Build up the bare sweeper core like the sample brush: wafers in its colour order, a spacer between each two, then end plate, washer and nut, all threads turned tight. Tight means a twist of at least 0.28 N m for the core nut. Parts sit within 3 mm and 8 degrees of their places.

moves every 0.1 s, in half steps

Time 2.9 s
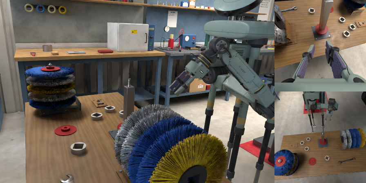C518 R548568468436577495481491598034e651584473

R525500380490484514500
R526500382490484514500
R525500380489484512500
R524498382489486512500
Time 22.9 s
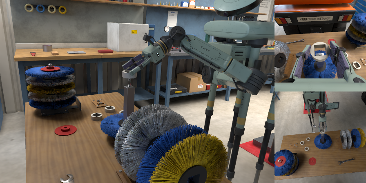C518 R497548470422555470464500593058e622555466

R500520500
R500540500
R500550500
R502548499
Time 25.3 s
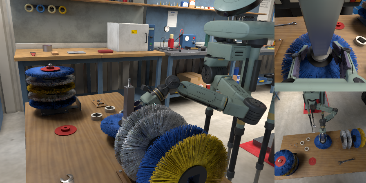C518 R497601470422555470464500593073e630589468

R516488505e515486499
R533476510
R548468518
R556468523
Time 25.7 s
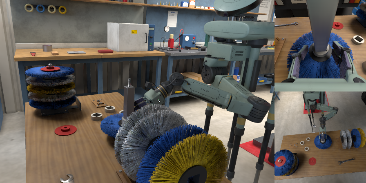C518 R503597472422555470464500593073e635586468

R556472522
R546478518
R525488511
hold
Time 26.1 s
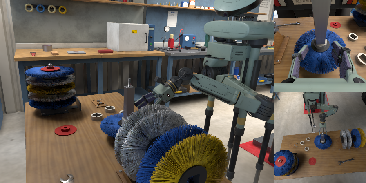C518 R512593475422555470464500593073e643585470

hold
hold
R516490480500500500461
R532478458500498500500
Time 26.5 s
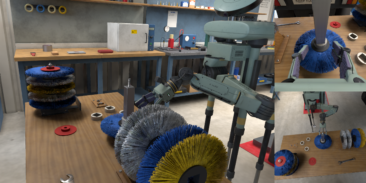C518 R513592474422555470464500593072e644585470

R548466436500496500500e559476518
R554462427e560472522
R561458418499496498500e561476524
R563458416501496497500
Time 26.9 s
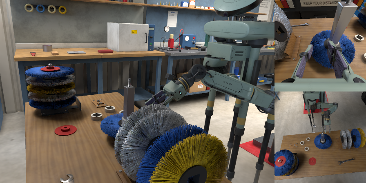C518 R524585460423556468462500593040e656580474

R565456415502494499500
R563456416500494500500
R563458416500494500500
R561460417
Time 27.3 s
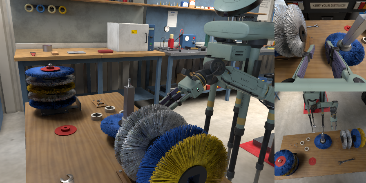C518 R536576442425556466459500591034e664577478

R561460417499496498500
R554464417499494498500
R522488427
R486514439
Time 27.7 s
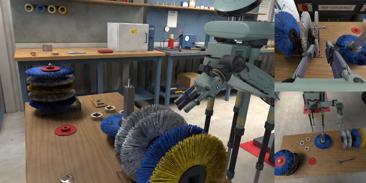C518 R546569426426557464456500590034e666575479

R461532458
R454536469
R457534478
R463530483
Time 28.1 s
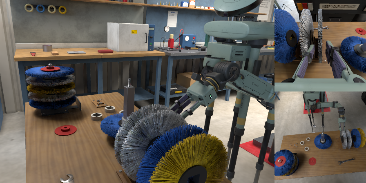C518 R538576418426557464456500590034e659577475

R478518490
R492506496
hold
hold
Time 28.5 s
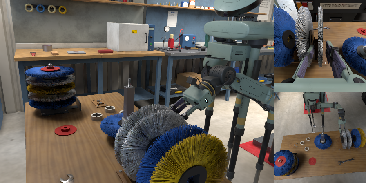C518 R535578417426557464456500590034e656578474

R500500500500498500466
hold
R500500500500500500500
hold
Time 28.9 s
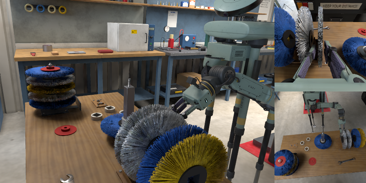C518 R535578417426557463455500589021e657577474

hold
hold
hold
hold
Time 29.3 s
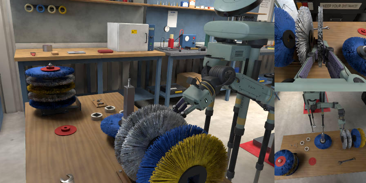C518 R535578417426557463455500590012e657578474

hold
hold
R500484500
R500456500
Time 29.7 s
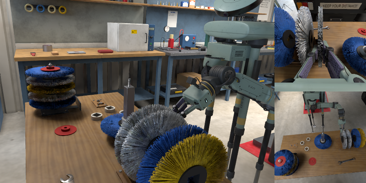C518 R535578417427557464455500590012e656577474

R500420500
R501392502
R501380502498500507500
R500378500503500508500
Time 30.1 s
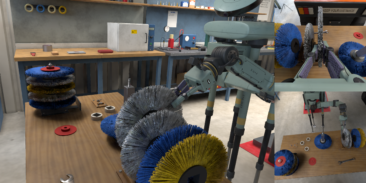C518 R535559417427558464456499590012e653565472

R500386500510500511500
R498390501520498516500
R499408504528498520500
R497420511532498521500
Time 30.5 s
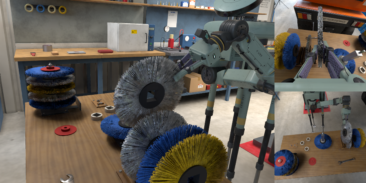C518 R535537418422557473457482588012e646555471

R495440516532498521500
R493450523532498521500
R492462528535498522500
R492470532535498522500
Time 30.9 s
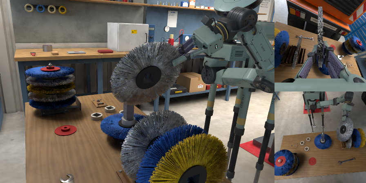C518 R533527422416552486460456580012e643553470

R489478537535500522500
R487482544534500520500
R487490549535500522500
R487498551535500522500
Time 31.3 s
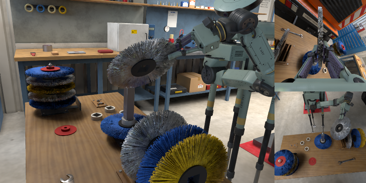C518 R531524431409542498467432566012e643558469

R488504552535500522500
R487508557536500520500
R484514560536500520500
R483518563537502522500
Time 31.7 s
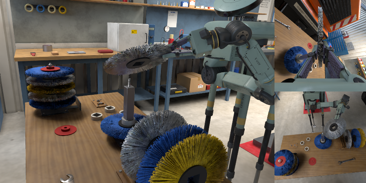C518 R528526442405530506476414546012e647567470

R484524560537502522500
R486528559536502520500
R484538560536500520500
R484550560534500520500
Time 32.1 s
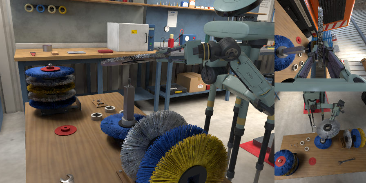C518 R525532455402514512488403521012e650581472

R485566556532502519500
R490578546527502516500
R494576532519502513500
R496566520511502507500
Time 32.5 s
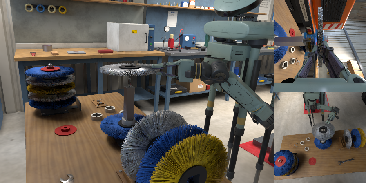C518 R522548464401501513499400502012e653599478

R498540507505502503500
hold
hold
R500498500499500504500
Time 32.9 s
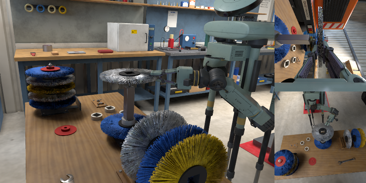C518 R522553465401501514499400500012e654603480

hold
hold
R501496502502500506500
hold
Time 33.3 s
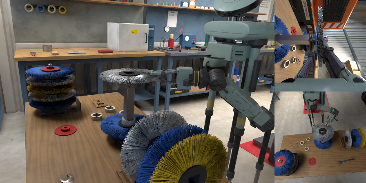C518 R522553465401501514499400500012e654604480

hold
hold
R500518500499498504500
R499540503
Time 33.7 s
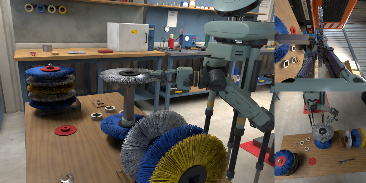C518 R522554465401500514500400500012e654605481

R499550503501498504500
R499546503
R500548500
R501558502
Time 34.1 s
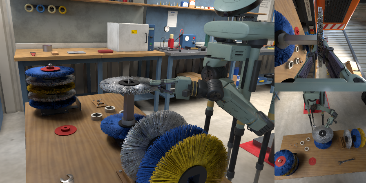C518 R522565466401500513500400500012e654613485

R501578502
R500592500
R500598500
R501596502
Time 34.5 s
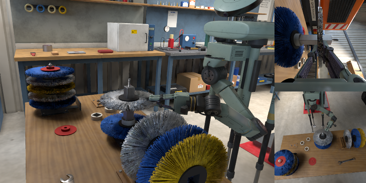C518 R522583466401499513501400500012e653626495

R501588502
R499572503
R498550501
R498532501
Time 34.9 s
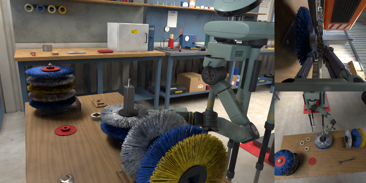C518 R522599466401500512500400500012e652635504

R500514500
hold
hold
hold
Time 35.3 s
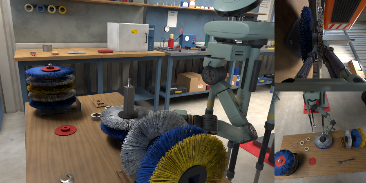C518 R522601466401499513501400500012e651637506

R501500502499500496516
hold
R500500500
hold
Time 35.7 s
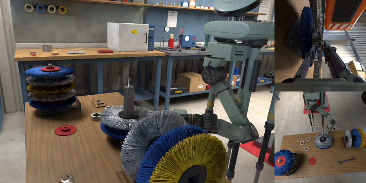C518 R522601466401500513500400500027e652636505

hold
hold
Re489510510
Re473524520
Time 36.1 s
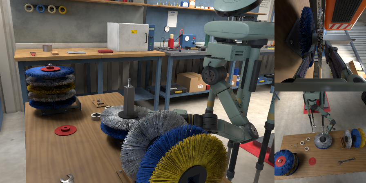C518 R522601466401500513500400500028e651636505

Re460534526
Re458536525
Re456534525
R514500497e469528527
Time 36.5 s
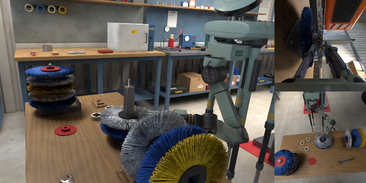C518 R522601466401500513500400500028e642643511

R539500496
R561492492
R571480491
R561464492
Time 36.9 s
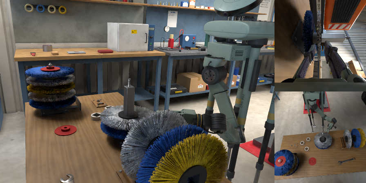C518 R533599464401500512500400500028e644646516

R539448496
R518452498
R506474500
hold
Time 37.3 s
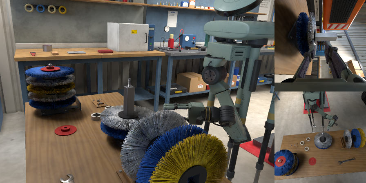C518 R538591464401501513499400500028e648642512

hold
hold
R506490517491502499540
R513480538482506496540e503500501
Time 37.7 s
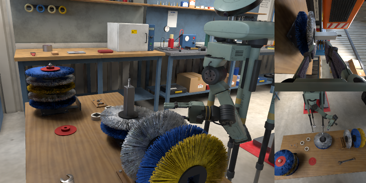C518 R539589466401502514499400504031e648642512

R514470556473508494540e499500498
R509470565468510492540e499496492
R500470570465510490534
R492472570465510490500
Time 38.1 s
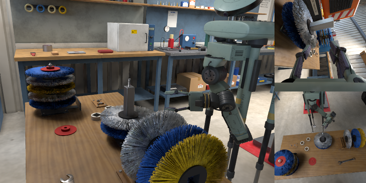C518 R540583479402511518494404526064e649641510

R482476567463512491500
R473480566463512491500
R464486563463512491500
R457490561463510491500
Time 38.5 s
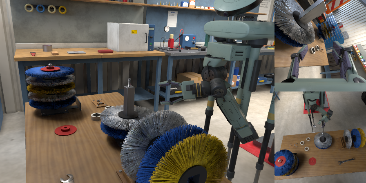C518 R534580492405523522491415551076e650634501

R447492557465510490500
R439496556466510492500
R432500556464512493500
R431504552464510493500
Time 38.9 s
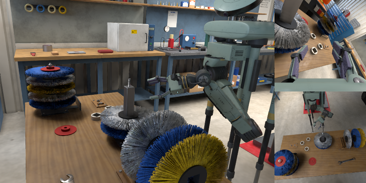C518 R521579504408534522492431572076e644623487

R432512550465510490500
R435520547465510490500
R442528542463510491500
R448534540464510493500
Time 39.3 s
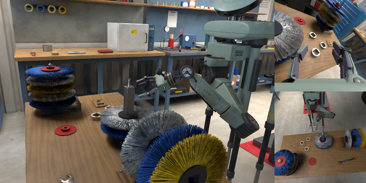C518 R509583514412545518494453588076e631611476

R451542537463510491500
R456550533463510491500
R464556531465508490500
R468564530465510490500e458476487
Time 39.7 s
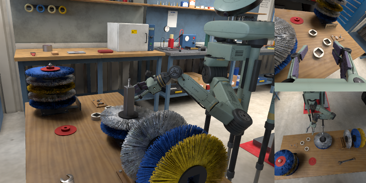C518 R500594521417554511498476597076e620604472

R475568525465510490500
R480568521468508492500
R487556517475506494500
R491542511482506496500
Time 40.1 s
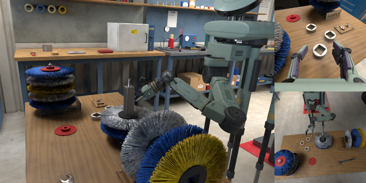C518 R496606525420560504503497600076e612602471

R497524503
hold
R500502500500500500500
hold
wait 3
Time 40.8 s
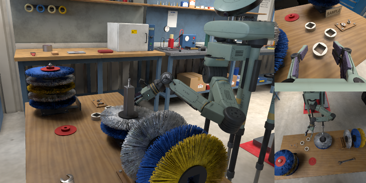C518 R496609526420560504504500600076e612602471

R487514500
R473528501
R471538501
R477538501
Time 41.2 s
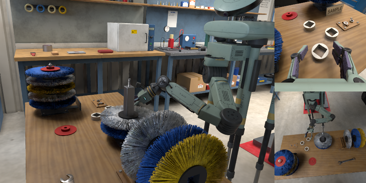C518 R491614526420560504504500600076e609604472

R487534500
R492528501
hold
R500506500
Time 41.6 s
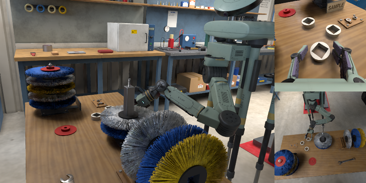C518 R490619526420560503504500600076e609608473

hold
hold
R500498500500500500460
R500498500500500500460
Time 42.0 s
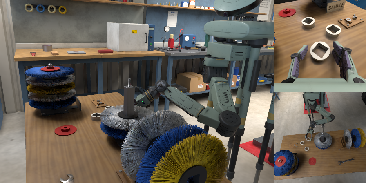C518 R490619526420560503504500600075e610608473

R500500500500500500460
R500500500500500500460
R500500500500500500460
R500500500500500500460
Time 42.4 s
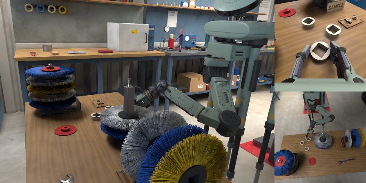C518 R490619526420560504504500600059e610608473

R500500500500500500490
R500500500500500500490
R500500500500500500490
hold
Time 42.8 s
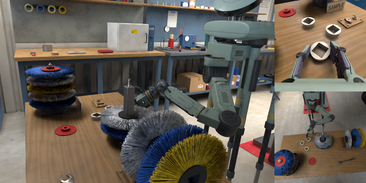C518 R490619526420560504504500600058e610608473

R500496500
R500474500
R499446498500498500500e480462485
R501422485499490498500
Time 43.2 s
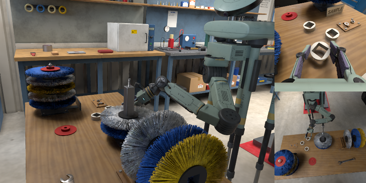C518 R490612525420560503503500600058e608605472

R503408470500482500500
R504402456500476500500
R504406450498470501500
R506404443498466501500
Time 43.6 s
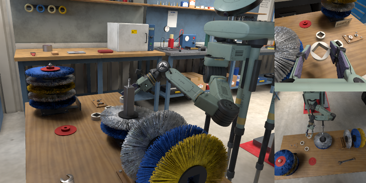C518 R491592516421560488485500599058e602593469

R506406441500464500500
R506406437500464500500
R506410437500464500500
R508414434498462501500
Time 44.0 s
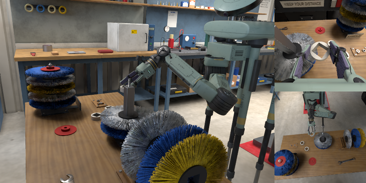C518 R492573503427561469461500592058e596579467

R508414434498460501500
R508422436500460500500e491404503
R508426436500462500500e506392504
R510432434498462501500e518386509
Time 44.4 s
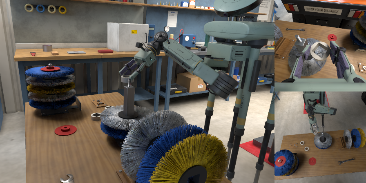C518 R494557490438561450437500577058e594560467

R510436434498462501500e518384517
R508446436500462500500e513400521
R508448436500462500500
R509458438500464500500
